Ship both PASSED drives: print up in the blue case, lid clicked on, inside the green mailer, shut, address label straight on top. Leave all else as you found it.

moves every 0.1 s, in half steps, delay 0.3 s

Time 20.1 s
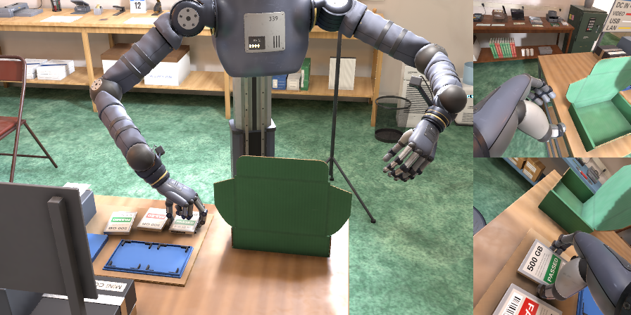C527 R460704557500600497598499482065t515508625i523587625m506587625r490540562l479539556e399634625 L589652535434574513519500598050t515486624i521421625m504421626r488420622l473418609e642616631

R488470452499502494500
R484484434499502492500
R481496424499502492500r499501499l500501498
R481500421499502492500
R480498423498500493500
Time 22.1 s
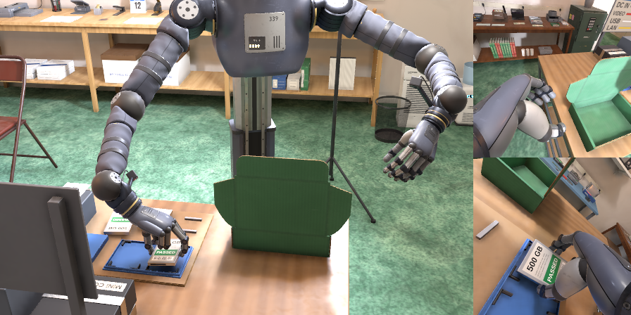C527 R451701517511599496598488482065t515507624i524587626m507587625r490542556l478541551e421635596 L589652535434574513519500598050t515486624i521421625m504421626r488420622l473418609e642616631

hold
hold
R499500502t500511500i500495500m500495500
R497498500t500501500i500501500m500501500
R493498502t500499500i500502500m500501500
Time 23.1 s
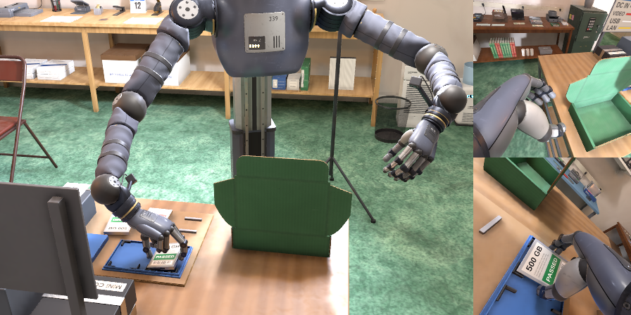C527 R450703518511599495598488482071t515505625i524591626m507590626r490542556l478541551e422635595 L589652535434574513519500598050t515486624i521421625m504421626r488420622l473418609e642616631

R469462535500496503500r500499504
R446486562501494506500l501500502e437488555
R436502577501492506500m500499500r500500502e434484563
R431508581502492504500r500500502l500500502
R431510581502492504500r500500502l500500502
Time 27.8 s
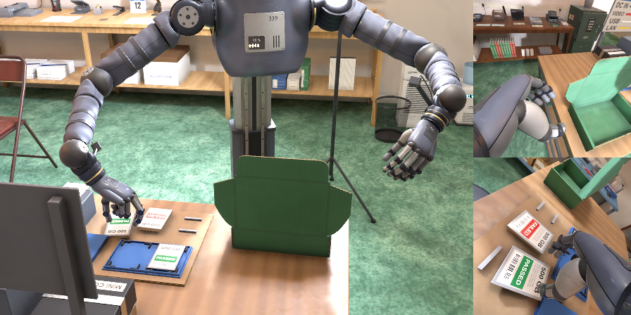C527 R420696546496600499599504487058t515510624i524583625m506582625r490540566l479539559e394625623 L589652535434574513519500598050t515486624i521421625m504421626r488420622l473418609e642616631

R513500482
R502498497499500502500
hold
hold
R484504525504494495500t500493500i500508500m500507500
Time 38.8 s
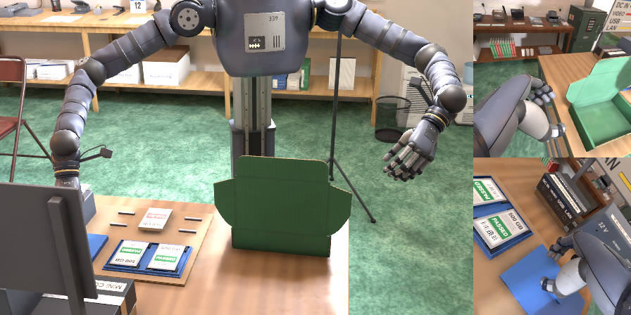C527 R394692529498600501516502401037t515521624i524573626m506573625r490540566l479540559e389619627 L589652535434574513519500598050t515486624i521421625m504421626r488420622l473418609e642616631

R464512508500528500500
R482506504500516500500
R496502502
hold
R500500500500500500500
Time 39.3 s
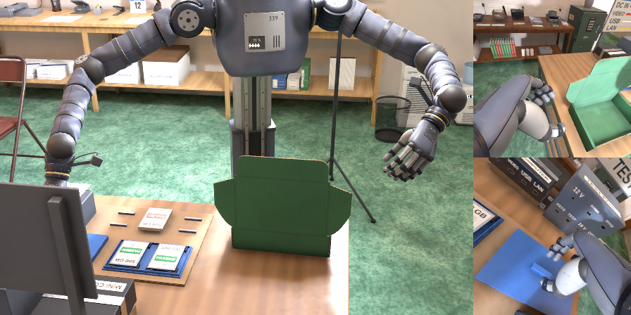C527 R382695531500600500482500402037t515521624i524573626m506573625r490540566l479540559e388618630 L589652535434574513519500598050t515486624i521421625m504421626r488420622l473418609e642616631

R500502500t500503501i500495500m500496501
R499516504t500511501i500487500m500489501
R498532506t500512500i500487500m500488500
R499532504t500513499i500493499m500488499
R502520501t500505499i500494499m500494499
R502510501t500501500i500499500m500499500
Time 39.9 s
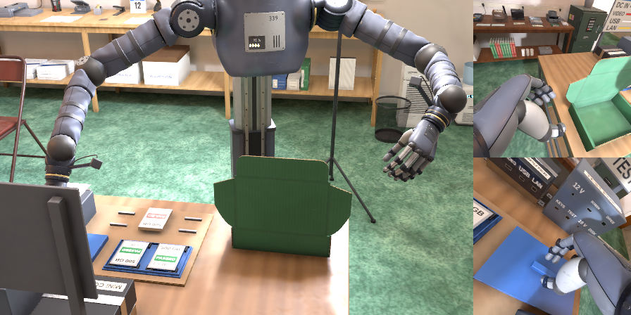C527 R382698532500600500481500402023t515527625i524564626m506566626r490540566l479540559e389619630 L589652535434574513519500598050t515486624i521421625m504421626r488420622l473418609e642616631

Rt501511496i499493498m500495497r500500499
Rt503524490i497488495m499489494r500500497l500500497
Rt504531485i497483493m499485492
R499502502r500500497
Rt504530485i497483493m499484492r500500497l501500498
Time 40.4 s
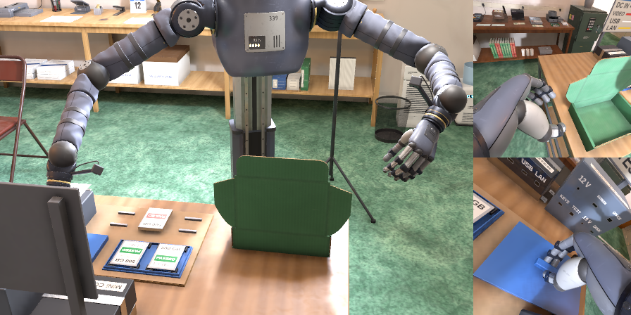C527 R382701532500600500481500402010t515535624i524559625m506559625r490540566l479540559e390622630 L589652535434574513519500598050t515486624i521421625m504421626r488420622l473418609e642616631

R500498500t504529486m499485493r500500497l501501498
R503478500t504528487i497484493r500500497l500501498
R510458500t504527488i497485494m499486494r500500497l500500498
R542464501t503526489m499487494l500500498
R576480499t503524490i497486495r500501498l500501498
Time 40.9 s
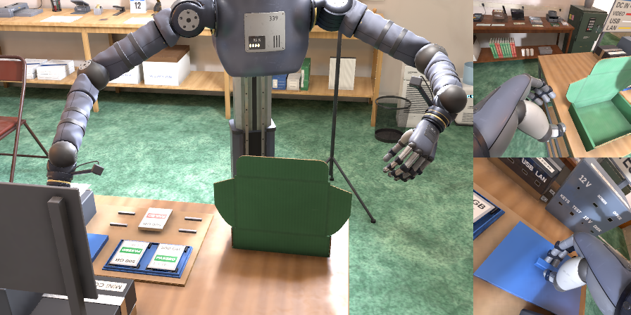C527 R382701532500600500481500402008t515536623i523559625m506559625r490540561l479540555e390622630 L589652535434574513519500598050t515486624i521421625m504421626r488420622l473418609e642616631

R594492497t503523490m500488494l500501498
R601496495t503523491i499487495m499489495r500501499
R601498495t503522491r499501499l500501499
R596498498500502500500t503521492i498489496
R580498499t504521492i498490496m500489495r500501499
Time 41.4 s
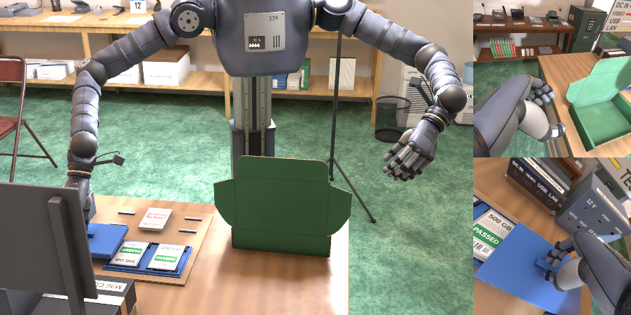C527 R399694532500600500481500402008t515535624i523558625m507559625r490541558l478541552e389621632 L589652535434574513519500598050t515486624i521421625m504421626r488420622l473418609e642616631

R560498500r500502499
R533498499
hold
hold
hold
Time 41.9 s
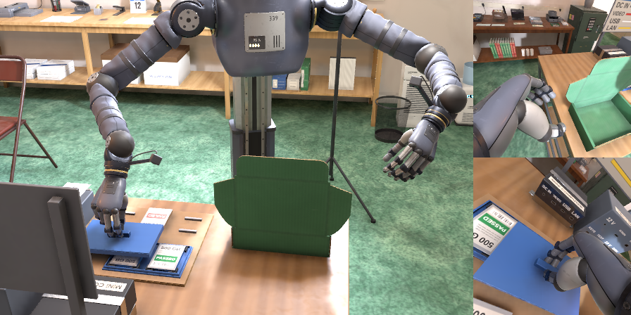C527 R420694532499600500481500402009t515535624i523558625m507559625r490543556l478542551e396631630 L589652535434574513519500598050t515486624i521421625m504421626r488420622l473418609e642616631

R521502488
R543502475
R558502466500502503500
R564502460
R562504464499502502500
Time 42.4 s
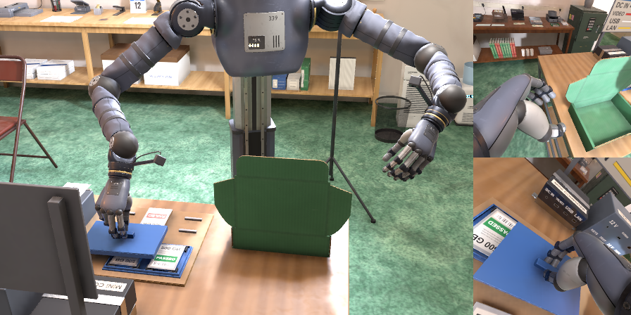C527 R424694530500600500481500402009t515535624i523558625m507559625r490543556l478542551e398633629 L589652535434574513519500598050t515486624i521421625m504421626r488420622l473418609e642616631

R550506470498502503500
R530512483
R512520494
R503518500
R499514502
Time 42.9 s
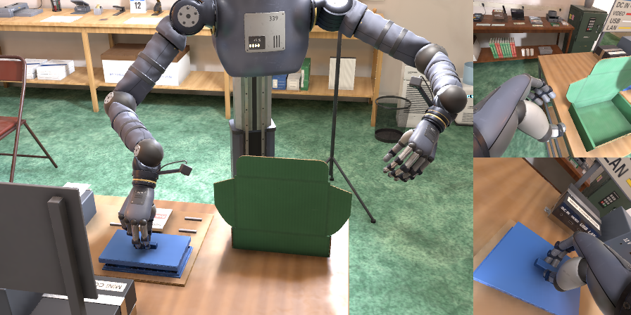C527 R439696520497600499479499402009t515535624i523558625m507559625r490543556l478542551e410642618 L589652535434574513519500598050t515486624i521421625m504421626r488420622l473418609e642616631

hold
hold
hold
R500508500
R500516500
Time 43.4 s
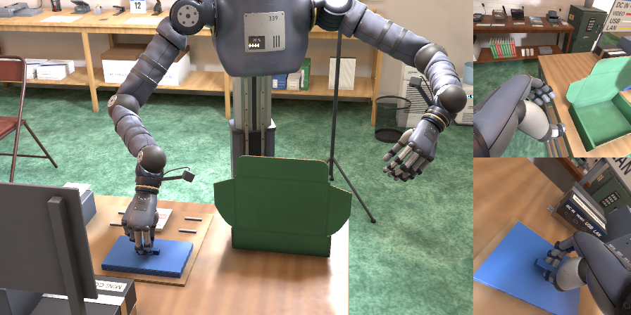C527 R440700520497600499479498402009t515535624i523558625m507559625r490543556l478542551e413644618 L589652535434574513519500598050t515486624i521421625m504421626r488420622l473418609e642616631

R502522501
R502528501t504523491i498489496m498489495
R500536503
R499544502t503525490i498488496m499488495
R499548502t504527489i498487495m500488494
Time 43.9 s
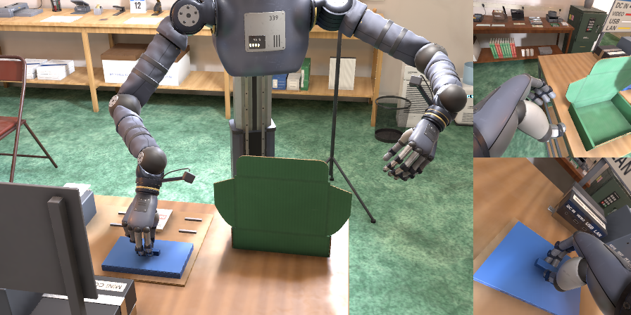C527 R440700519497600498479497402008t515535624i523558625m507558625r490543556l478542551e413644618 L589652536434574513519500598050t515486624i521421625m504421626r488420622l473418609e642616631

R498552503t505528488m500488494
R498554503
hold
Rt505529487
Rt505530487i498486494m500487494
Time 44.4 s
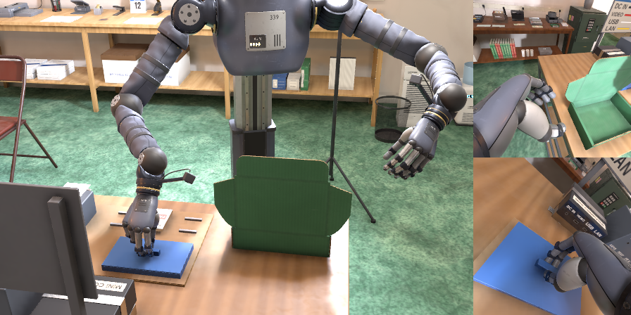C527 R440701519498600497479496402008t514534623i523557625m506557624r490543556l478542551e414645617 L590652537434574512519501598050t515486624i521421625m504421626r488420622l473418609e642616631

R498552503
R500540503t505532486i497486494
R500528503t505531486m498487494
R502512501
R502498501t505530487e492492497
R500486500
R500472500
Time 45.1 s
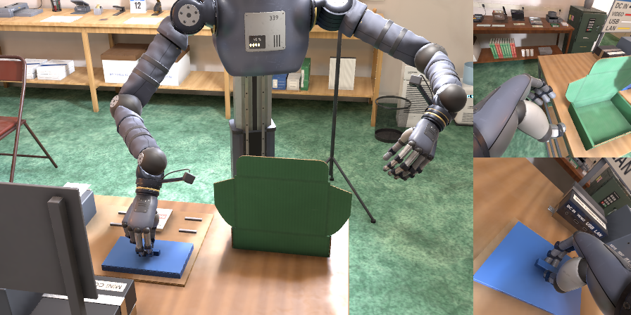C527 R440701519497600498479497402008t514534623i523557624m507557624r490543556l478542551e414645617 L589652536434574513519500598050t515486624i521421625m504421626r488420622l473418609e642616631

R500452500t504528488i498486494
R504442505t503527489m499487494
R509440529t503526490i498487495
R516444556t503525490m500488494
R523460584t503524490i498488495
